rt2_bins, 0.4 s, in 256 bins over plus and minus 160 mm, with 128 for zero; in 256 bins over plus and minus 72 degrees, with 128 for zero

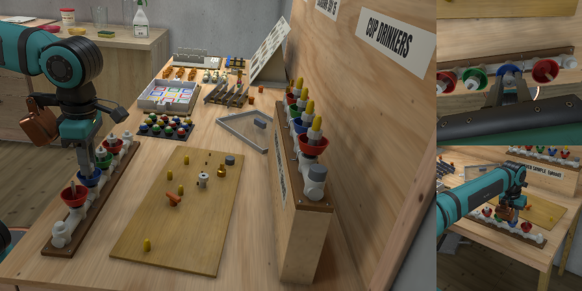R 436 -38 96, 0 0 -100, 9 -100 0, 23. Camera 729 -625 496, -3 88 -48, 100 6 6

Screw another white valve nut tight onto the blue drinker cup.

0 128 128 128 128 128 128 174
